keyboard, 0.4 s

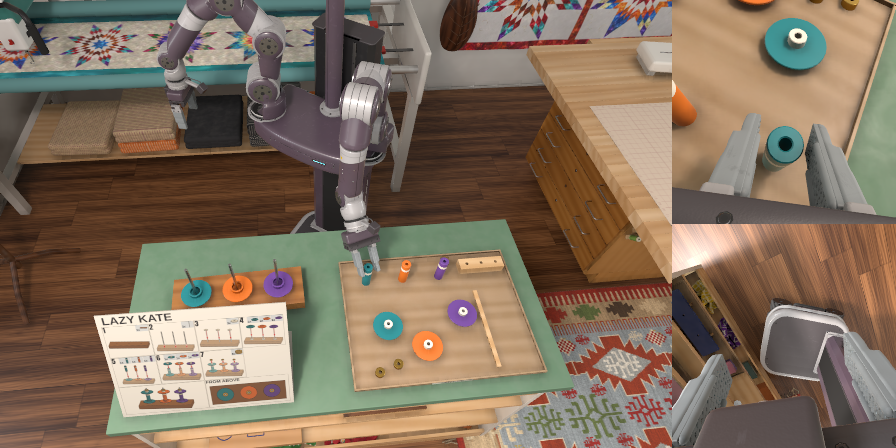R -480 990 1185, 0 100 0, 13 0 99, 94. L 121 1085 643, 27 71 -65, -92 -1 -39, 38. Base. Camera 2021, 2 80 59, 100 -2 0

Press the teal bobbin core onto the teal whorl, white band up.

L> r8 x38
